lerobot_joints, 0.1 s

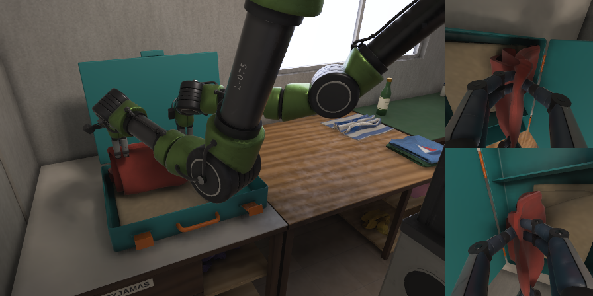R joints -47 34 54 -55 -55 -111, 628 199 197, 36 -2 -93, -93 5 -36, 1, tips 0 -8 143, 12 10 145, -12 10 145. L joints 24 10 91 32 -48 143, 637 394 197, 36 -2 -93, 93 -5 36, 4, tips 0 10 143, 12 -11 145, -12 -11 145. Torso joints 773. Base. Camera -224 456 620, 80 -38 -46, -43 -90 -1
{"right_j1.pos": -46.9, "right_j2.pos": 34.3, "right_j3.pos": 54.4, "right_j4.pos": -54.9, "right_j5.pos": -55.1, "right_j6.pos": -110.7, "right_grip.pos": 0, "right_thumb_x.pos": 0.0, "right_thumb_y.pos": -7.8, "right_thumb_z.pos": 142.7, "right_index_x.pos": 11.5, "right_index_y.pos": 9.5, "right_index_z.pos": 145.1, "right_middle_x.pos": -11.5, "right_middle_y.pos": 10.2, "right_middle_z.pos": 145.3, "left_j1.pos": 23.8, "left_j2.pos": 10.1, "left_j3.pos": 91.1, "left_j4.pos": 32.5, "left_j5.pos": -47.6, "left_j6.pos": 143.0, "left_grip.pos": 3, "left_thumb_x.pos": 0.0, "left_thumb_y.pos": 9.8, "left_thumb_z.pos": 142.6, "left_index_x.pos": 11.5, "left_index_y.pos": -11.4, "left_index_z.pos": 145.1, "left_middle_x.pos": -11.5, "left_middle_y.pos": -11.0, "left_middle_z.pos": 144.9, "t1.pos": 773.5, "forward.pos": 0.0, "left.pos": 0.0, "turn_left.pos": 0.0}

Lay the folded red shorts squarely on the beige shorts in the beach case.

{"right_j1.pos": -48.5, "right_j2.pos": 31.8, "right_j3.pos": 56.1, "right_j4.pos": -57.2, "right_j5.pos": -55.5, "right_j6.pos": -108.0, "right_grip.pos": 0, "right_thumb_x.pos": 0.0, "right_thumb_y.pos": 9.2, "right_thumb_z.pos": 133.7, "right_index_x.pos": 11.5, "right_index_y.pos": -5.2, "right_index_z.pos": 138.3, "right_middle_x.pos": -11.5, "right_middle_y.pos": -5.1, "right_middle_z.pos": 138.1, "left_j1.pos": 25.1, "left_j2.pos": 6.8, "left_j3.pos": 92.5, "left_j4.pos": 35.5, "left_j5.pos": -46.0, "left_j6.pos": 139.5, "left_grip.pos": 0, "left_thumb_x.pos": 0.0, "left_thumb_y.pos": -6.7, "left_thumb_z.pos": 134.3, "left_index_x.pos": 11.5, "left_index_y.pos": 4.5, "left_index_z.pos": 138.1, "left_middle_x.pos": -11.5, "left_middle_y.pos": 3.6, "left_middle_z.pos": 138.6, "t1.pos": 773.5, "forward.pos": 0.0, "left.pos": 0.1, "turn_left.pos": 0.0}
